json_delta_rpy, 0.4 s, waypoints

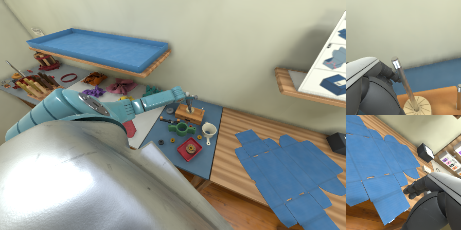R 385 -398 155, 0 0 -100, 100 0 0, 96, tips 15 -12 123, 21 106 124, 4 106 125. L 555 390 136, 27 -28 -92, -72 -70 0, 69, tips 15 11 123, 16 -101 125, 6 -43 74. Base. Head 47 50. Camera 82 56 700, 44 47 -77, 73 -68 0

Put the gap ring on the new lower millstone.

{"right": {"position": {"x": 0.0, "y": -0.2, "z": 0.4}}, "left": {"position": {"x": -49.0, "y": -20.6, "z": 7.2}, "grip": 0.43, "thumb": {"thumb_x": 0.1, "thumb_y": -19.8, "thumb_z": -6.0}, "index": {"index_x": 0.0, "index_y": 18.0, "index_z": -10.0}, "middle": {"middle_x": 0.0, "middle_y": 0.2, "middle_z": 0.6}}, "base": {"forward": 0.2, "left": 0.0, "turn_left": 0.0}, "head": {"pan": -0.1, "tilt": 0.0}}
